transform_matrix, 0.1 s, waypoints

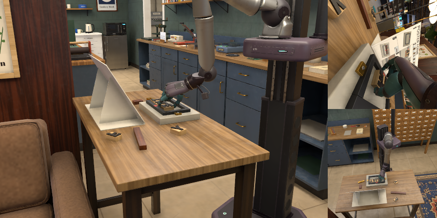R 377 -330 55, -10 -59 -80, 90 -40 18, 39, tips 15 10 125, 15 84 126, 6 43 74, -10 40 66, -21 40 58. Base. Camera 1379 609 450, -69 -66 -29, -69 72 -1
matrix: 0.432 0.896 -0.101 0.377 0.701 -0.404 -0.588 -0.330 -0.568 0.183 -0.803 0.055; gripper: 0.039; thumb: 0.015 0.010 0.125; index: 0.015 0.084 0.126; middle: 0.006 0.043 0.074; ring: -0.010 0.040 0.066; little: -0.021 0.040 0.058
base: 0.000 0.000 0.000

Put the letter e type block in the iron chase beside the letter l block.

matrix: 0.432 0.896 -0.101 0.384 0.701 -0.404 -0.588 -0.336 -0.568 0.183 -0.803 0.056; gripper: 0.040; little: -0.022 0.040 0.058
